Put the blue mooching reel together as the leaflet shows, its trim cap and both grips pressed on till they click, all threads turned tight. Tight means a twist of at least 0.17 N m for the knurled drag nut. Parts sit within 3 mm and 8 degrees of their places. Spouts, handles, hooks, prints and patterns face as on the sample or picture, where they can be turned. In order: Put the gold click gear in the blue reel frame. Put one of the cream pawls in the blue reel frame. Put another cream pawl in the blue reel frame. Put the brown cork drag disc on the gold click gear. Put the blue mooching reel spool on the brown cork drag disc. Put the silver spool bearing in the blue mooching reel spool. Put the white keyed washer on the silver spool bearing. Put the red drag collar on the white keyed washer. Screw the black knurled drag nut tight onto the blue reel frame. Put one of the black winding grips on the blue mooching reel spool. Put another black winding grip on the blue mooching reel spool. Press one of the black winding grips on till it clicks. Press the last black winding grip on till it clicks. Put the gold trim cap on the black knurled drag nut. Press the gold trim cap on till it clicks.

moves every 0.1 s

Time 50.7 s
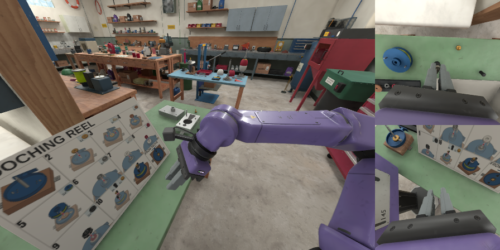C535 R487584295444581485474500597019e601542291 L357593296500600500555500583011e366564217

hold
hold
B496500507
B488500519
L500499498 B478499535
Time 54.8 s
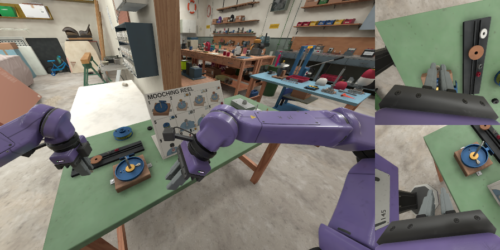C535 R487584295444581485474500597019e601542291 L411600316499600500479500598011e372560241

L552507519501477499500
L548508518500479499500
L542507516500482500500
L532508512500486500500
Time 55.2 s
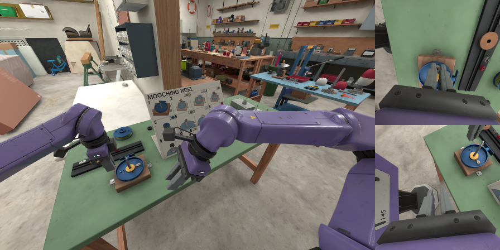C535 R487584295444581485474500597019e601542291 L427603322500600499455500590011e378562254

L523508508500490500500
L512507504
L505506502
L501503501501499499500
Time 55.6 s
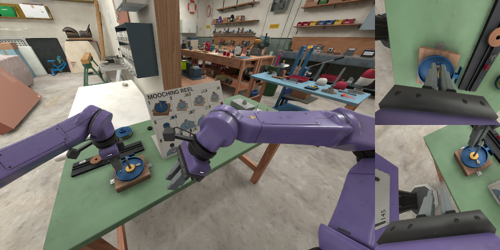C535 R487584295444581485474500597019e601542291 L432605323500600499450500586011e381563258

hold
hold
hold
L498504499
L497508499500501501500
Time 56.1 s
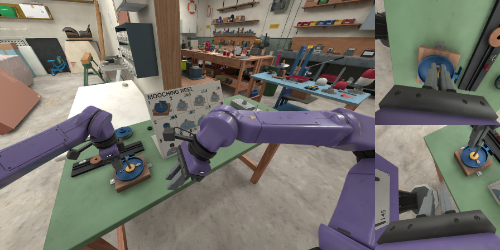C535 R487584295444581485474500597019e601542291 L432605323501600500449500586011e381563258

L497512499
L498514499
L499512500
L500509500
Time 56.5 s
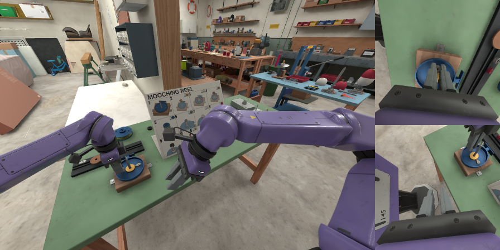C535 R487584295444581485474500597019e601542291 L431610323500600500450500586011e380565257

L500506500499501500500
L500506500
L501505500
L500504500
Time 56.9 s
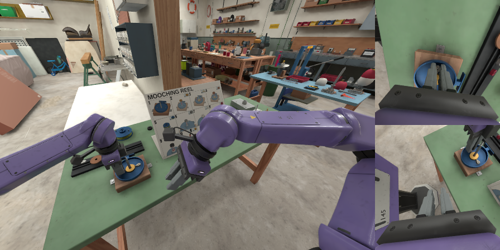C535 R487584295444581485474500597019e601542291 L431612323500600499450500587011e380566258

hold
hold
hold
L500500500500500500510
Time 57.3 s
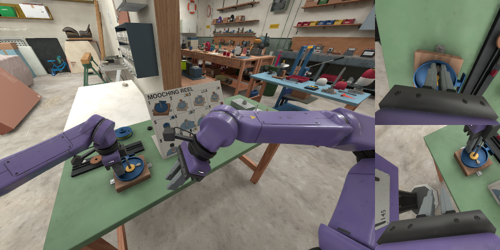C535 R487584295444581485474500597019e601542291 L431613323500600499450500587011e380566257

L500499500500500500507
hold
hold
L500499499
L500493500
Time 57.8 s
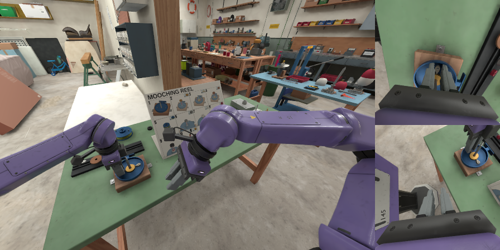C535 R487584295444581485474500597019e601542291 L431612323500600499450500587018e380566258

L499486500500501500500
L495476500499506503500
L490473500498514506540
L482476502496524511540
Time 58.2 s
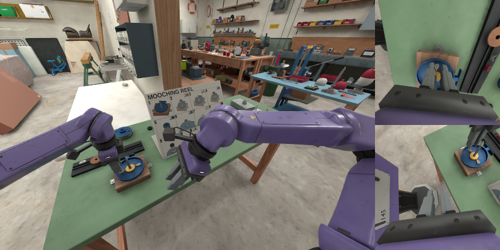C535 R487584295444581485474500597019e601542291 L429606323497600498456500590024e381562258

L475483503495533515540
L470490505496538518520
L469494506498540519500
L469497507500540519500
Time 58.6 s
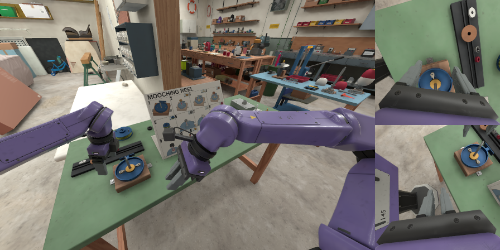C535 R487584295444581485474500597019e601542291 L421601324480598498491500600075e384553257

L470498507503540519500
L471499508505540519500
L472499509507540518500
L473499511509540517500
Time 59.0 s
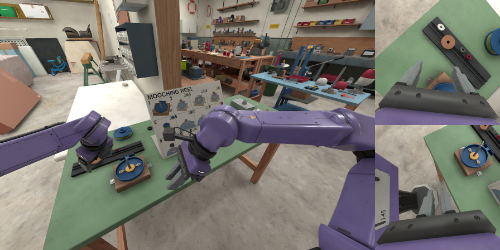C535 R487584295443581485474500597019e601542291 L410601328460589520545500589075e380550250

L474499512512540516500
L475499512514540514500
L477500511515539512500
L479501511514536509500
